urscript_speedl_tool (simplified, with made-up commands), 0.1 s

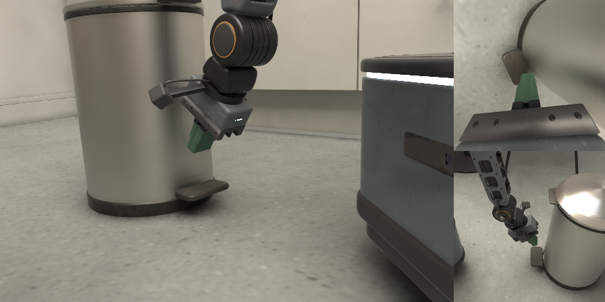R -50 132 669, -40 82 41, -58 -57 58, 0. Camera 259, -1 22 98, 100 5 0

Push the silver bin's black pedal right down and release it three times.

speedl(in_tool([-0.007, 0.010, 0.004, 0.00, 0.00, 0.00]), a=5)
rq_move(251)
